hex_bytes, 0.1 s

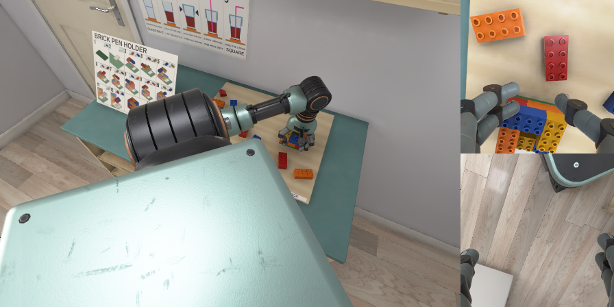R 296 844 -321, 0 100 0, 2 0 100, 126, tips 0 -75 146, 12 74 147, -12 74 147. L 229 615 463, 2 100 4, -97 1 25, 38, tips 0 28 145, 12 -27 147, -12 -27 147. Base. Head 71 55. Camera 1498, 0 82 57, 100 0 0

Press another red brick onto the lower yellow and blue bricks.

80080080080080080000080080080080080080080080080089F8548317EE81C7AAB2D800800800800800800800800800800800800800800
